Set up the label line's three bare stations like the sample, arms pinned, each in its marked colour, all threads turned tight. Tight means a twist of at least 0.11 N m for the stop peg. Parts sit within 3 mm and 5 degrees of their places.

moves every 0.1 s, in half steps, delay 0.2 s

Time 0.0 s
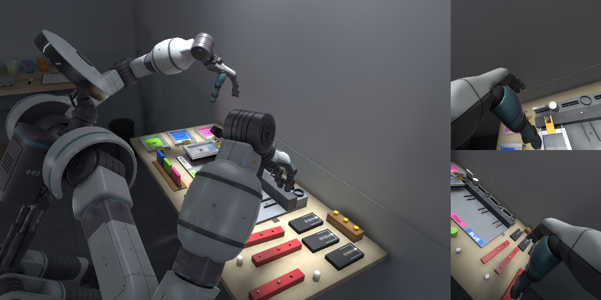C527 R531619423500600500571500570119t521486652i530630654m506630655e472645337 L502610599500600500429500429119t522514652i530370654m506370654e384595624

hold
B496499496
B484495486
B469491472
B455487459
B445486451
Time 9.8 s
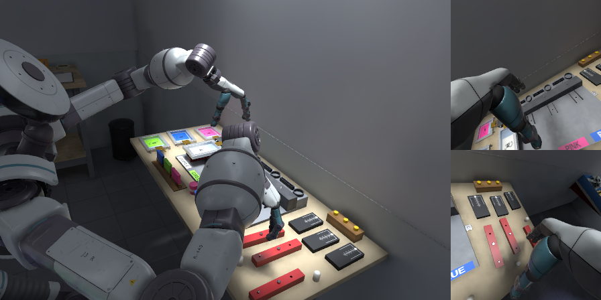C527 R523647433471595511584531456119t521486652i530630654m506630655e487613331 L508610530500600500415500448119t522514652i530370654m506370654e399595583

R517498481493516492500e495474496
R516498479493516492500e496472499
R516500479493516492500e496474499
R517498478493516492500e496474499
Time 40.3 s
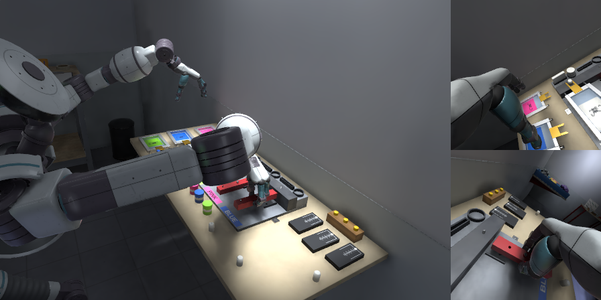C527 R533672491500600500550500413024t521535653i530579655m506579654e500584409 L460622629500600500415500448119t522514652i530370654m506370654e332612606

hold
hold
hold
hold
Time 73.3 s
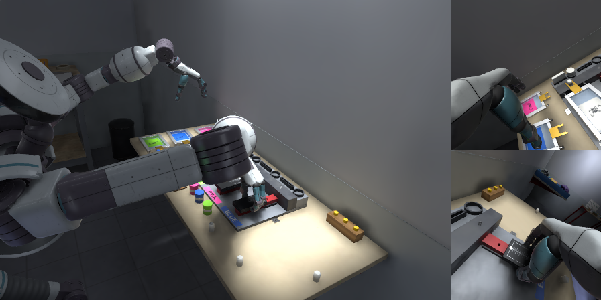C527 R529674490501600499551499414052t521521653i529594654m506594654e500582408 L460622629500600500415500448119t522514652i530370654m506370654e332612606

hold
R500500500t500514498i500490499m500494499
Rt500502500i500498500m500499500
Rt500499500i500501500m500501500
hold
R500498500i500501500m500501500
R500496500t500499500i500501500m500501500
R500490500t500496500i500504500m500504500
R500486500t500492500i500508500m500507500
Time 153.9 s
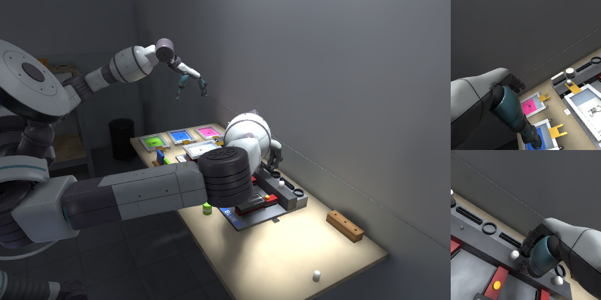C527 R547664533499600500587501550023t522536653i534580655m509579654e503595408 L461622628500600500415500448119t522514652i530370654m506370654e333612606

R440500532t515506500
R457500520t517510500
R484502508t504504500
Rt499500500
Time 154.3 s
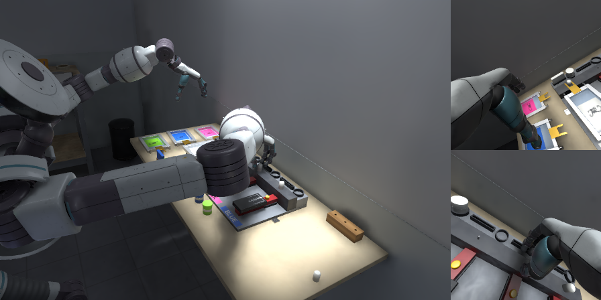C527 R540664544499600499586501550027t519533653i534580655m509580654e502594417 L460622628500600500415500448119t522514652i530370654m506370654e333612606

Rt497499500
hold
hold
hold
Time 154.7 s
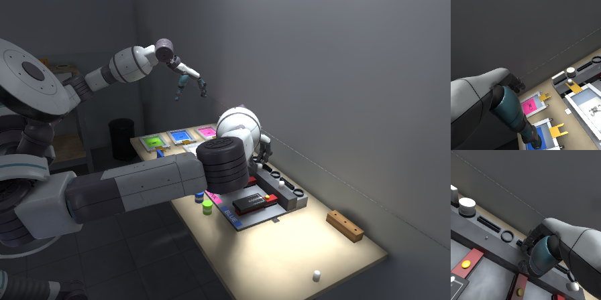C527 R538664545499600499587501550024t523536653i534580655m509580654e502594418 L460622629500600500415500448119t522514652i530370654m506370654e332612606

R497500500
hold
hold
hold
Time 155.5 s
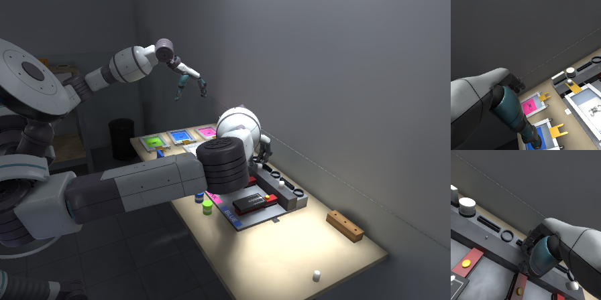C527 R537664545499600499587501550024t522536653i534580655m509580654e502594417 L460622629500600500415500448119t522514652i530370654m506370654e332612606

R527500432m499496499e506496442
R549504442m498487497
R557504468i498496499m499488497
R550506503i497490498m500497499
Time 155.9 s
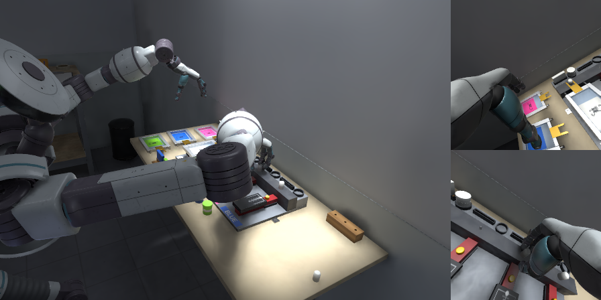C527 R538664536500600500586500551030t522536653i535584655m510589657e503593407 L460622629500600500415500448119t522514652i530370654m506370654e332612606

R528500542m500501500
R496502565i500499500e493502562
R471502568e490494560
R451498551i500501500
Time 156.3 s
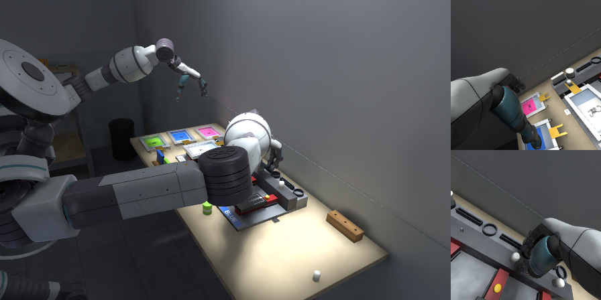C527 R547664536499600500587501550023t521536653i533579654m509579654e503595408 L461622628500600500415500448119t522514652i530370654m506370654e333612606

R440500530t514505500
R451500498t516510500
R472502464t504503500
R504498438t499500500e507492445
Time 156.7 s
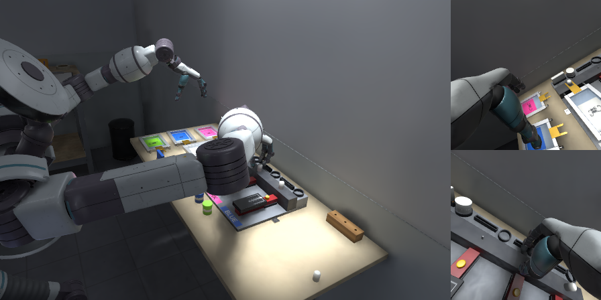C527 R538664544499600499586501550025t521535653i533580654m509580654e502594417 L460622629500600500415500448119t522514652i530370654m506370654e332611606

R528500431e506494436
R550504440m498490497e505502454
R555504467t499500500i499497500m499489497
R548506504i498491499m500497499
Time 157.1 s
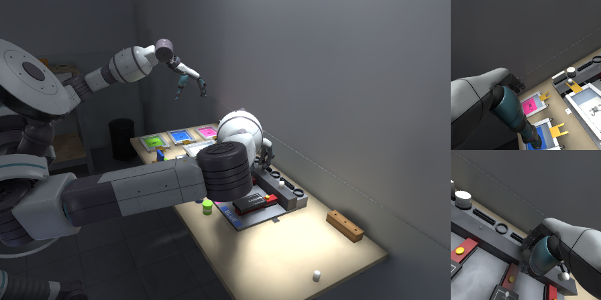C527 R538664535500600500586500551030t522536653i536587655m509584655e503593408 L460622629500600500415500448119t522514652i530370654m506370654e332612606

R530502540m500500501
R497502563i500499500m500502501
R472502567i500501500e490494563
R450498550
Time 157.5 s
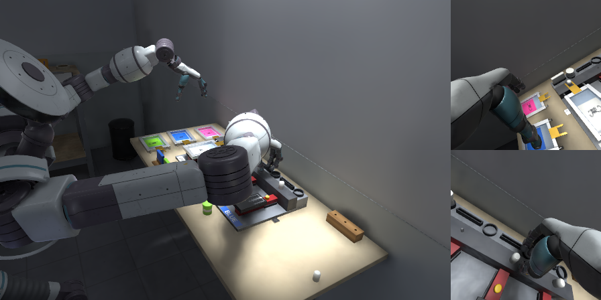C527 R547664535499600500587501550023t521536653i534579655m509579654e503595409 L461622628500600500415500448119t522514652i530370654m506370654e333612606

R439498531t514504501
R446500502t518508501
R473500467t507504500
R506500439t501501500e508496440
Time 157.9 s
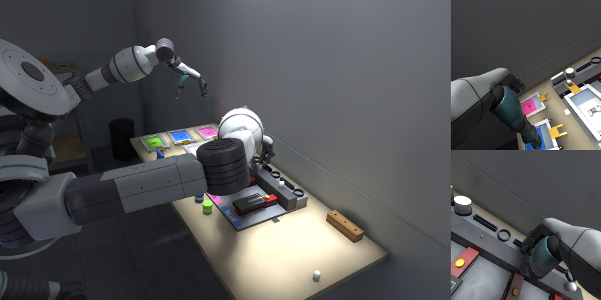C527 R538664544499600499586501550026t520534653i534580655m509580655e502594416 L460622628500600500415500448119t522514652i530370654m506370654e333611606

R531500430t499499500e506496442
R554504436t498499500m498492498
R556502462m498488496
R559504492t499500500i497495499m499493498
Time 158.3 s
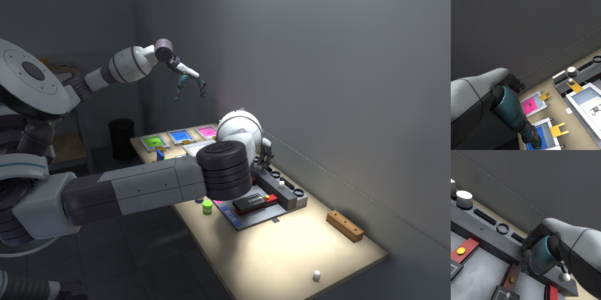C527 R538664536499600500586500552028t522536653i536583655m510586656e503593409 L459622630500600500415500448119t522514652i530370654m506370654e332612606

R532502534i498496499m500499500
R497502563m500502501e493502565
R469500570e490496566
R451498551e491490541
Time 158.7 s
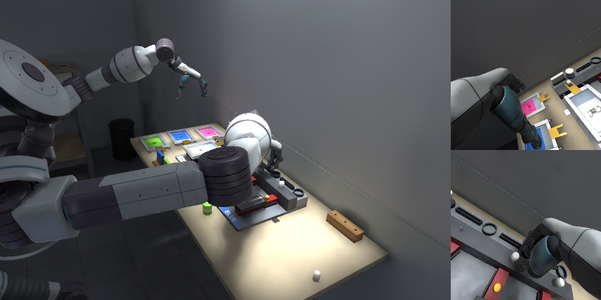C527 R547665534499600500587501550023t521536653i534580654m509578654e503595408 L461621628500600500414500448119t522514652i530370654m506370654e333612606

R439500531t514503501i501500500e494490521
R442496504t518503502e498486489
R452496481t524501503
R499496449t509501500
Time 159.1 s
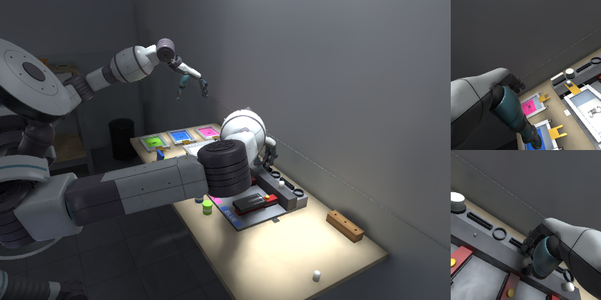C527 R540665542499600500586501551025t510534652i534580654m509580655e502594415 L462622628500600500414500448119t522514652i530370654m506370654e333611606

R527502435t502499500
R549504439t498499500m499490497e505502454
R552502464t497499500m499489496e503504480
R554502496m500495498e499502514
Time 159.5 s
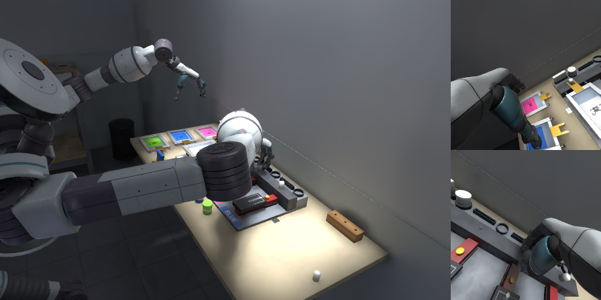C527 R538664537500600499586500551027t524536653i534580654m510588657e503593408 L459622630500600499415500448119t522514652i530370654m506370654e332612606

R531500536i498497500m500500501
R497504563m500502501
R474500563
R463498522
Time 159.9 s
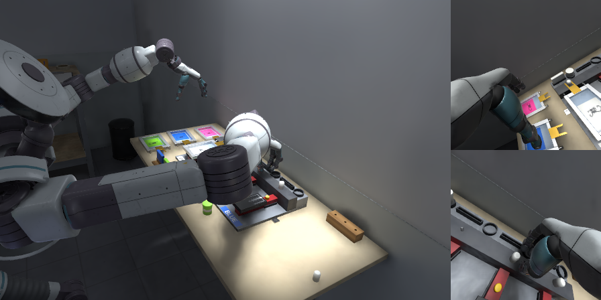C527 R547665534499600500587501550023t522536653i534580654m509578654e503594409 L461622628500600500414500448119t522514652i530370654m506370654e333612606

R464496485t514503501e501488476
R471496478t516502502
Rt513503500
Rt502500500
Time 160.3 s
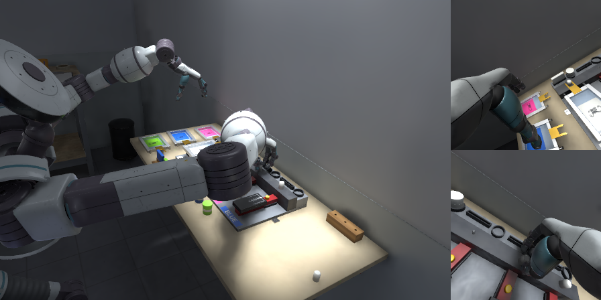C527 R543665539499600499586501550025t515534653i533580655m509580654e502594412 L461622628500600500414500448119t522514652i530370654m506370654e333612606

Rt498499500
hold
hold
hold
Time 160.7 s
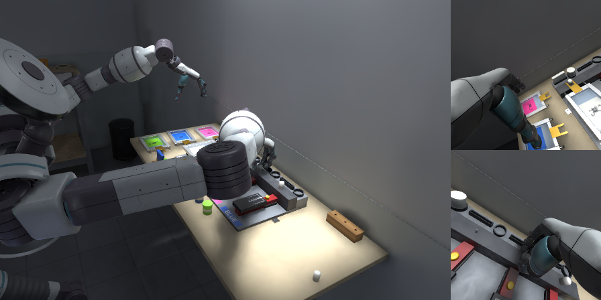C527 R541665538499600499587501550023t524536653i533580655m509580654e502593411 L460622629500600500415500448119t522514652i530370654m506370654e332611606

R500498497
hold
hold
hold
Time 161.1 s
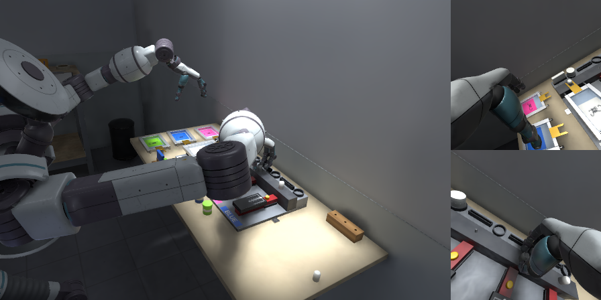C527 R541664538499600499587501550023t522536653i533580655m509580654e502593411 L460622629500600500415500448119t522514652i530370654m506370654e332611606

R500498500
hold
Rt499503500i501496500m500497500
Rt499505500i501494500m500495500
Rt500505500i500494500
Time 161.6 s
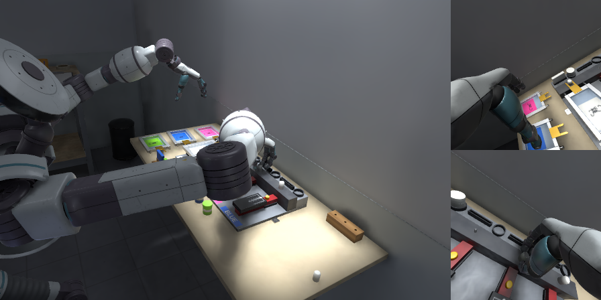C527 R541664538499600499587501550023t522536653i533580655m509580654e502593410 L460622629500600500415500448119t522514652i530370654m506370654e332611606

Rt500505500i500499500m500495500
Rt500504500m500495500
Rt500499500m500495500
Rt500499500m500495500
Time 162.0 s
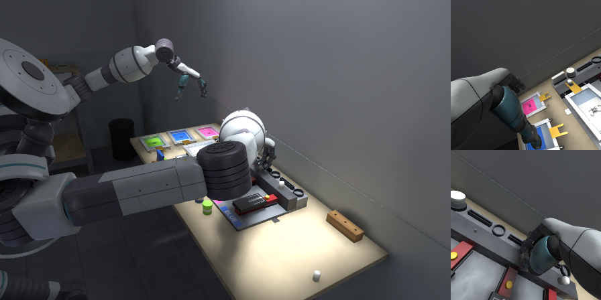C527 R541664538499600499587501550014t521540653i534576655m509575654e502593410 L460622629500600500415500448119t522514652i530370654m506370654e332611606

Rt501510497i499493498m500497498
Rt502520494i498489497m500493496
Ri498489497
R500500500500516500500t502518494
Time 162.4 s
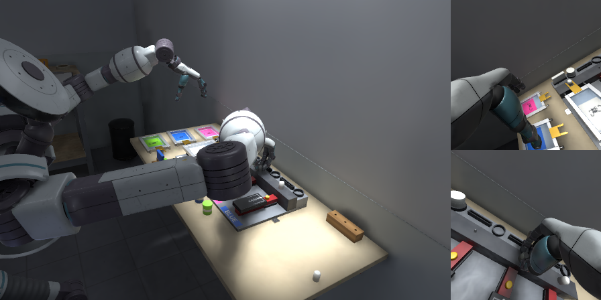C527 R541664538499600499587501550012t521541653i534576655m509571655e502593410 L460622629500600500415500448119t522514652i530370654m506370654e332611606

R500500500500544500500t502518494i498489496m499493496
R500500500498566499500t503519494e486484557
R500500500498574499500t504520493i498489496m499492496
R500500500498574499500t506522492i497488496m499491496e481488578
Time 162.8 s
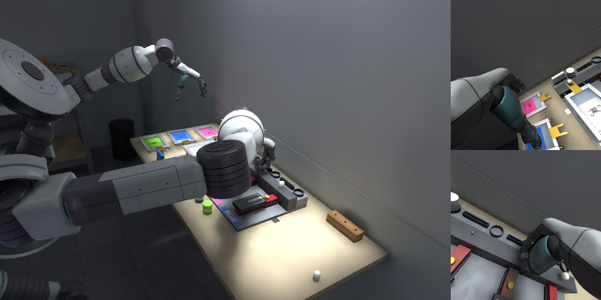C527 R541664538499600500592501539008t520544653i534574655m509570654e502593413 L460622629500600500415500448119t522514652i530370654m506370654e332611606

R501500498497572500500t509524491m499489495
R502498497497560500500i497489496e479494570
R500500497500484500500t513523492
hold
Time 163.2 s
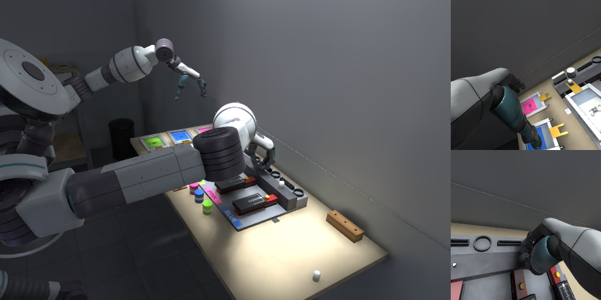C527 R541664538499600500599501489005t514545652i535572654m508570653e499591427 L460622629500600500415500448119t522514652i530370654m506370654e332611606

Rt516523492 L502494494
Ri496487496m500491496
hold
R501498498t509515495i497491497m500494497
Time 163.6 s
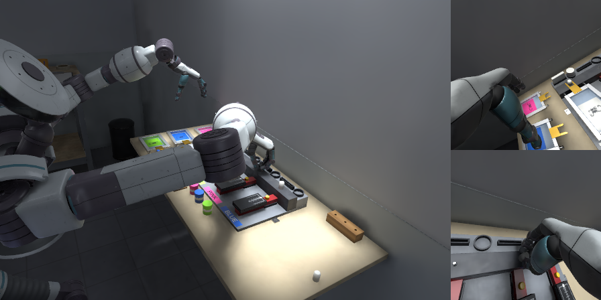C527 R540664538499600501600501496005t516546652i535573654m508569653e499591425 L460621628500600500415500448119t522514652i530370654m506370654e332612606

R501498498500500500500t502504499i500498499m500498499
R501498498t500499500i500501500m499500500
Ri500501500m500501500
Rt501500500i500501500
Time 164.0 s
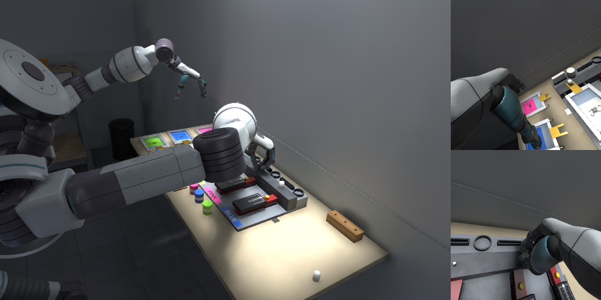C527 R541664538499600501600501496006t516545652i535573655m509569653e499591424 L460622629500600500415500448119t522514652i530370654m506370654e333612606

R500496500t501500500m500502500
R500492500t501497500i500503500m500504500
R500480500t503492500i499507499m500510500
R500470497t505489500i498509499m500510501
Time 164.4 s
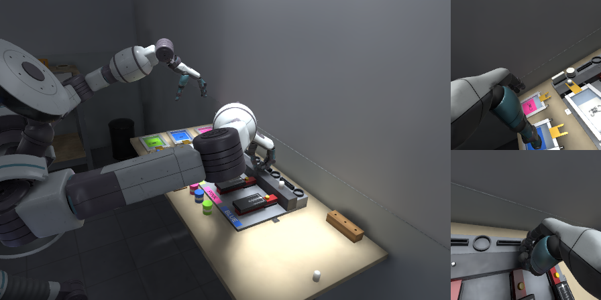C527 R541664538499600501600501496010t516543652i536575655m508571653e499591424 L460622629500600500415500448119t522514652i530370654m506370654e333612606

R503464490500498500500t504493501i499505500
R506466472t502498501m501503501e501478468
R515474441500496500500i500499500e507478438
R521482413500494500500t501501500e512484408
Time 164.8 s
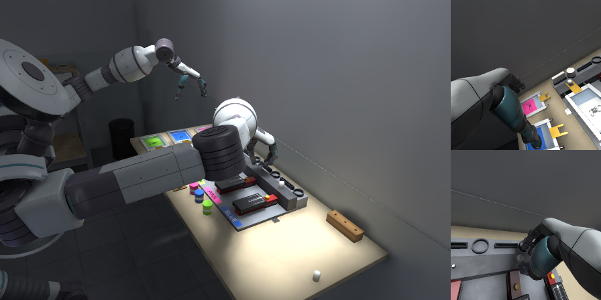C527 R541658536499600501600501497029t520533653i534584654m508581654e499589423 L460622629500600500415500448119t522514652i530370654m506370654e333612606

R526492394500494500500e514496390
R526496389500492500500e510500384
R526502389499492502500e506506386
R526504389499492502500e500506387
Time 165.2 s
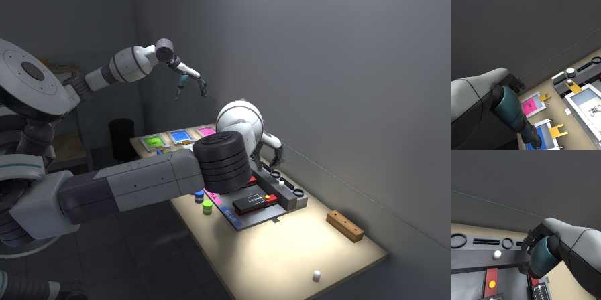C527 R544655522500600501600500500028t521534653i534583654m509582655e501586407 L460622629500600500415500448119t522514652i530370654m506370654e332611606

R526506389499494502500e495508388
R526504389500494500500e491512390
R526504389500494500500e485512391
R526506389499492502500e481514393
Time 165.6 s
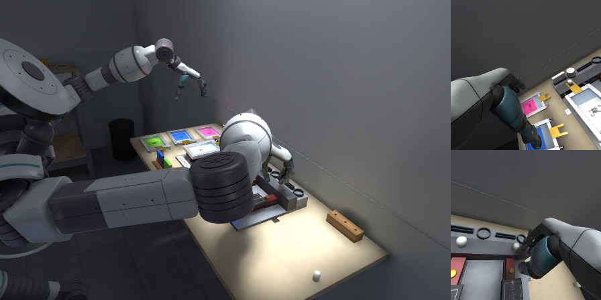C527 R550656497500600500600500506028t521534653i534583654m509582655e501587384 L460622629500600500415500448119t522514652i530370654m506370654e332611606

R526508389499492502500e477518395
R526508389500492500500e473522397
R526508389500494500500e470522401
R526508389500494500500e466524403
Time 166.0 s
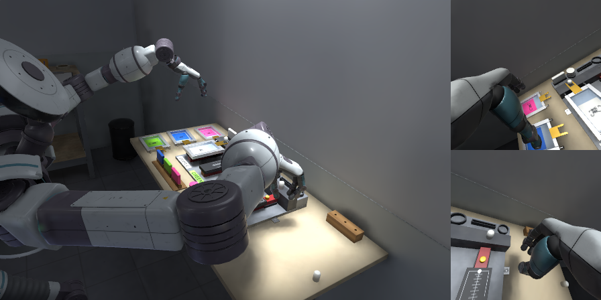C527 R556657474500600500599500511028t521534653i534583654m509582655e498590362 L460622629500600500415500448119t522514652i530370654m506370654e332611606

R526512389499492502500e465530411
R528514388499492502500e461530412
R526514389500494500500e457530414
R526514389498494499500e455530418
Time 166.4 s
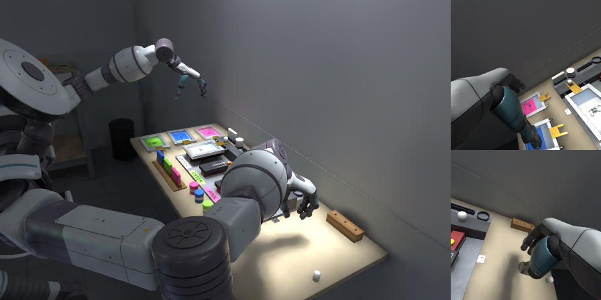C527 R561659452500600500599500517028t521534653i534583654m509582655e491595342 L460622629500600500415500448119t522514652i530370654m506370654e333612606

R525516391498494499500e456534426
R526520394500492500500e453532429
R524530395500492500500e454534435
R523534407500494500500e458528446
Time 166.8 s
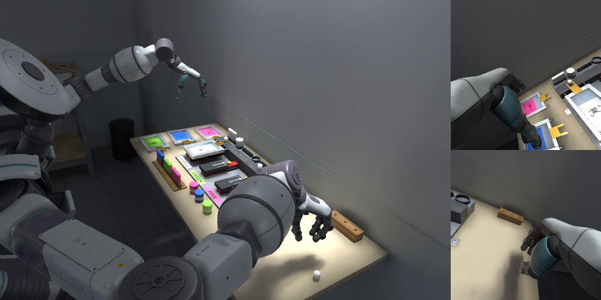C527 R566662430500600500598500521028t521534653i534583654m509582655e482601326 L460622629500600500415500448119t522514652i530370654m506370654e332611606

R517540432500496500500
R509538462
R504522485500498500500
hold
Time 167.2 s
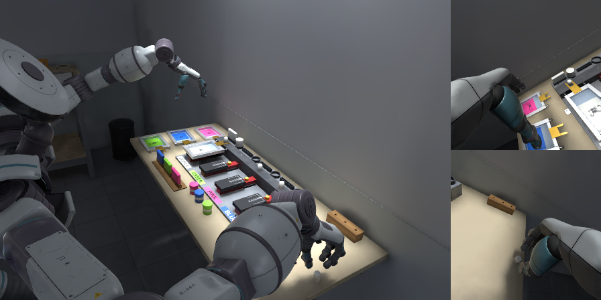C527 R570668414500600500597500525028t521534653i534583654m509582655e474607315 L460622629500600500415500448119t522514652i530370654m506370654e333612606

hold
hold
hold
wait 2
R499502502
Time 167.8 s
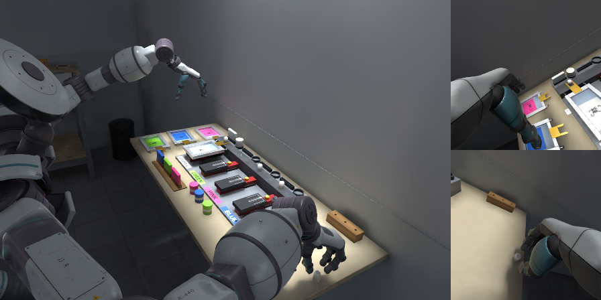C527 R570671412500600500597500526028t521534653i534583654m509582655e473608314 L460622629500600500415500448119t522514652i530370654m506370654e333611606

R499502504
hold
hold
hold
R507516508
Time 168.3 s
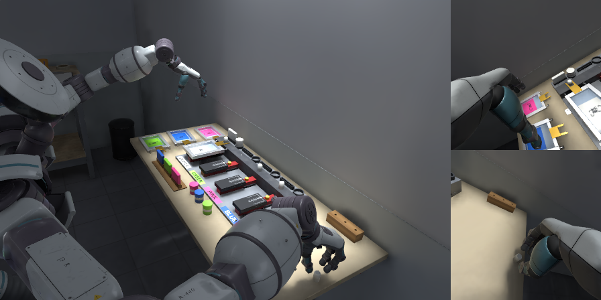C527 R570671412500600500597500526028t521534653i534583654m509582655e474608314 L460622629500600500415500448119t522514652i530370654m506370654e333611606

R512530514
R512538514
R507534508
R500532503
R498530499
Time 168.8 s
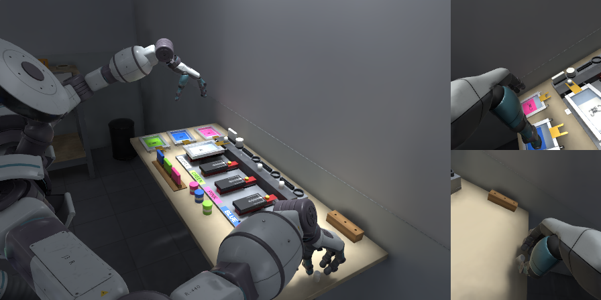C527 R572676415500600500597500526028t521534653i534583654m509582655e476609317 L460622629500600500415500448119t522514652i530370654m506370654e332611606

R500518500
hold
hold
hold
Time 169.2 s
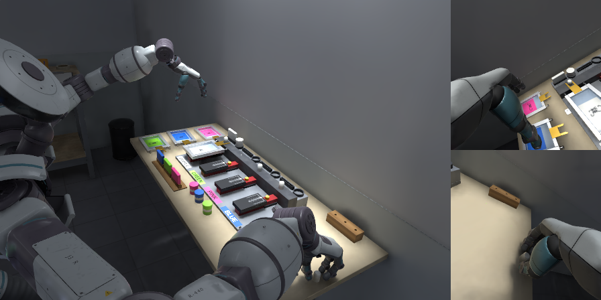C527 R572681415500600500597500526028t521534653i534583654m509582655e476610317 L460622629500600500415500448119t522514652i530370654m506370654e333611606

hold
Rt500503500i499498500m500496500
Rt500505500i499496500m500495500
Rt500505500m500494500
Rt500505500i500496500m500494500
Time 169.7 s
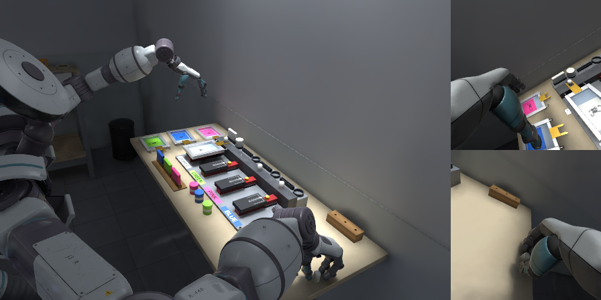C527 R572681415500600500597500526025t521535653i534581654m509580655e476610317 L460622629500600500415500448119t522514652i530370654m506370654e333611606

Rt500504500i500496500m500494500
Rt500504500i500496500m500494500
Rt500499500i500496500m500500499
R500502500i500496500
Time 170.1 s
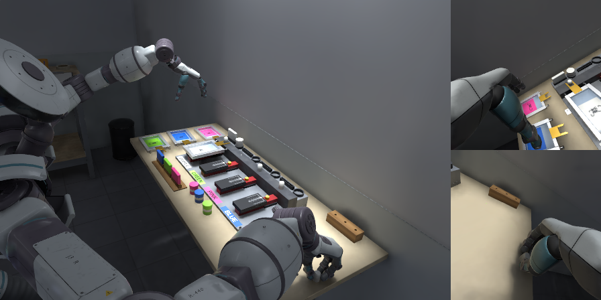C527 R572681415500600500597500526015t522540653i533577654m509574655e476610317 L460622629500600500415500448119t522514652i530370654m506370654e333611606

Ri500496500
Rt500502499i500501500m500499500
Rt500507498i500500499m499497499
Rt500509498i500499499m499496499
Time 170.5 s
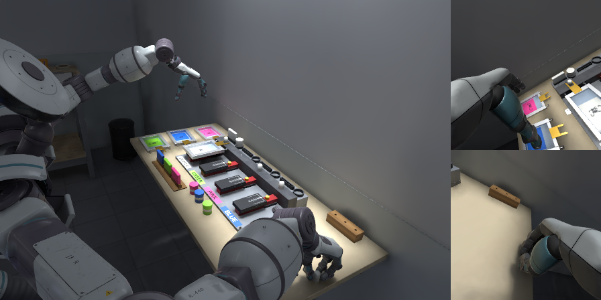C527 R572681415500600500597500526014t522539654i534573655m509574654e476610317 L460622629500600500415500448119t522514652i530370654m506370654e333611606

R499490502t500508498i499496499
R498472506500498500500t500508498m500496498e499486502
R492456527
R481448558500496500500
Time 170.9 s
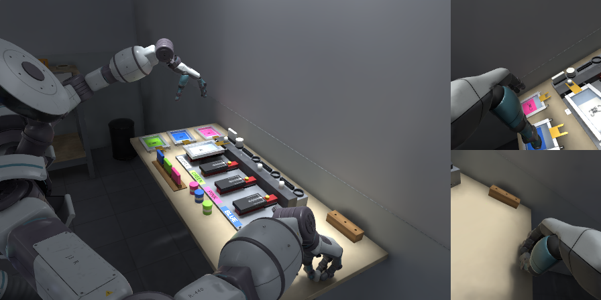C527 R572680415500600500597500526011t522542653i533573654m509573654e476610317 L460622629500600500415500448119t522514652i530370654m506370654e333611606

R472454587t501508498i500496499
R469460600500496500500t501509498m500495499e535474549
R467470606499494502500e538470556
R466472607500494500500t501510497i499495498m500495498e538470562
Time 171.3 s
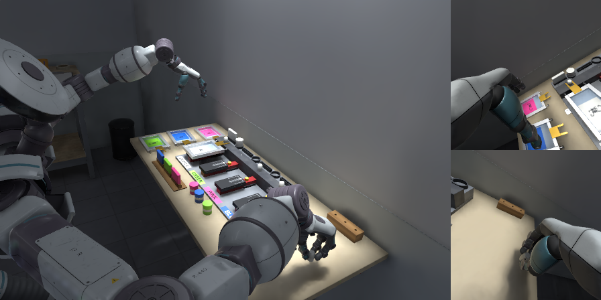C527 R568671427500600500596500528011t522542653i534573654m509573654e479606321 L460622629500600500415500448119t522514652i530370654m506370654e333611606

R465478609500494500500e539472568
R465478609500494500500m499494497e536472568
R465480609500494500500e536470575
R465480609500494500500
